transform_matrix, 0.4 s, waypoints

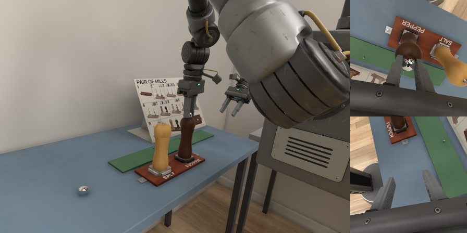R 440 -243 163, 5 64 -76, 100 -8 0, 52. L 448 24 191, 0 0 -100, -19 98 0, 23. Camera -19 605 392, 65 -71 -28, -72 -69 9
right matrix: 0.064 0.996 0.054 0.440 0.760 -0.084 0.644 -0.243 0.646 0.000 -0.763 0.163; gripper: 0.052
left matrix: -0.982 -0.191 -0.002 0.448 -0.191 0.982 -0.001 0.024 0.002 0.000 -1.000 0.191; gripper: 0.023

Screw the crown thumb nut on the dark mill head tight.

right matrix: 0.064 0.996 0.054 0.440 0.760 -0.084 0.644 -0.242 0.646 0.000 -0.763 0.163
left matrix: -0.997 -0.079 -0.004 0.449 -0.079 0.997 0.001 0.025 0.004 0.001 -1.000 0.190; gripper: 0.000
